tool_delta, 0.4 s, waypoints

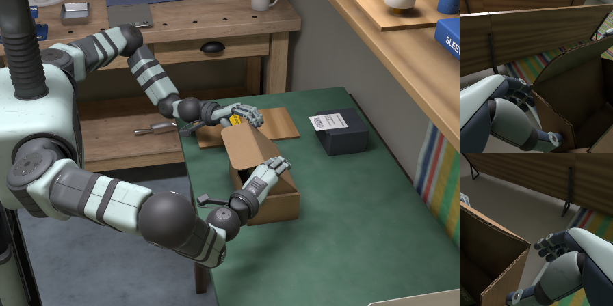R 92 841 1057, 40 55 73, 47 -81 35, 68, tips 12 -1 104, 17 82 106, 3 79 105, -10 80 102. L 49 857 1258, 69 43 -59, -43 89 15, 54, tips 12 -6 105, 18 -74 104, 4 -73 106, -11 -73 102. Base. Camera 1835, 0 59 81, 100 0 0

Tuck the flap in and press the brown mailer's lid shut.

R512513489526495521512t500492500i500507498m500508500r500509500 L500500500499500499498t499500500i500505503r500500500 B500500500
